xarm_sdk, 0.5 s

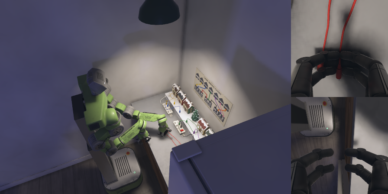R 292 -158 48, 0 0 -100, 100 0 0, 20, tips 19 -18 131, 18 18 131, -18 19 131, -18 -19 131. L 512 -123 -1, 12 4 -99, -87 -48 -12, 0, tips 19 8 131, 18 -7 131, -18 -14 131, -18 13 130. Base. Camera 77 -1041 1532, 21 67 -71, 93 -36 -7
right.set_servo_cartesian([292.2, -158.1, 48.4, 179.9, 0.1, 89.8])
right.set_gripper_position(137)
right.move_thumb(18.8, -18.2, 130.8)
right.move_index(18.4, 18.2, 130.8)
right.move_middle(-18.4, 18.6, 130.9)
right.move_ring(-18.4, -18.9, 130.6)
left.set_servo_cartesian([512.3, -123.4, -1.1, -173.1, -1.3, -61.2])
left.set_gripper_position(0)
left.move_thumb(18.9, 7.7, 131.5)
left.move_index(18.4, -6.9, 131.2)
left.move_middle(-18.4, -13.6, 130.9)
left.move_ring(-18.4, 13.2, 130.0)
base.move(0.0, 0.0, 0.0)

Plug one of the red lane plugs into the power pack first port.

right.set_servo_cartesian([292.2, -158.1, 48.4, 179.9, 0.2, 89.8])
right.move_index(18.4, 18.1, 130.9)
right.move_middle(-18.4, 19.2, 131.0)
right.move_ring(-18.4, -18.7, 130.5)
left.set_servo_cartesian([512.2, -123.5, -1.3, -173.1, -1.3, -61.2])
left.move_thumb(17.9, -8.6, 118.4)
left.move_index(18.4, 18.3, 112.2)
left.move_middle(-18.4, 10.5, 114.7)
left.move_ring(-18.4, -9.4, 114.4)
